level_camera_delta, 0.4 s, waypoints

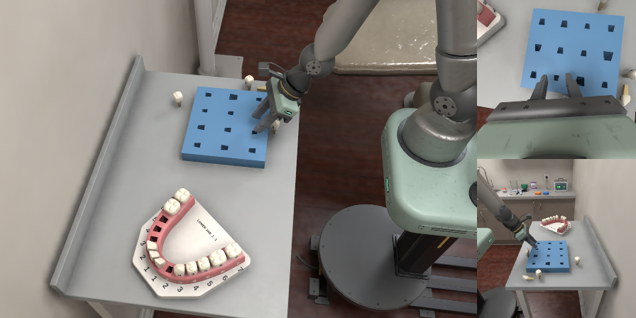R 50 828 693, -54 84 -6, -10 1 100, 36. Base. Camera 904, 0 82 57, 100 0 0

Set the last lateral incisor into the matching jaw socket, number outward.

R561514654500506515500 B500500500
